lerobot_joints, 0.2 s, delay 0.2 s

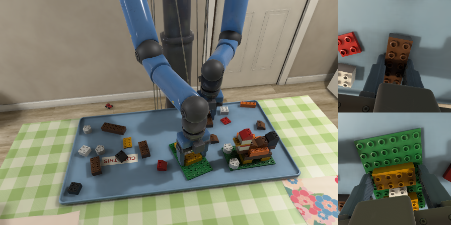R joints -21 26 67 0 -94 4, 540 -34 35, 0 0 -100, 30 -96 0, 74. L joints -28 -6 107 0 -102 25, 346 64 24, 0 0 -100, -5 -100 0, 30. Torso joints 829. Base. Camera 975 -134 674, -72 5 -69, 10 99 -4
{"right_j1.pos": -20.8, "right_j2.pos": 25.9, "right_j3.pos": 67.2, "right_j4.pos": 0.5, "right_j5.pos": -94.1, "right_j6.pos": 3.6, "right_grip.pos": 79, "left_j1.pos": -28.3, "left_j2.pos": -5.5, "left_j3.pos": 106.9, "left_j4.pos": 0.4, "left_j5.pos": -102.0, "left_j6.pos": 25.5, "left_grip.pos": 32, "t1.pos": 828.8, "forward.pos": 0.0, "left.pos": 0.0, "turn_left.pos": 0.0}

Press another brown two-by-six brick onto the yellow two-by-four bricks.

{"right_j1.pos": -20.4, "right_j2.pos": 24.8, "right_j3.pos": 71.8, "right_j4.pos": 0.4, "right_j5.pos": -97.5, "right_j6.pos": 3.8, "right_grip.pos": 79, "left_j1.pos": -28.2, "left_j2.pos": -5.1, "left_j3.pos": 108.3, "left_j4.pos": 0.4, "left_j5.pos": -103.8, "left_j6.pos": 25.4, "left_grip.pos": 0, "t1.pos": 828.8, "forward.pos": -0.1, "left.pos": 0.0, "turn_left.pos": 0.0}
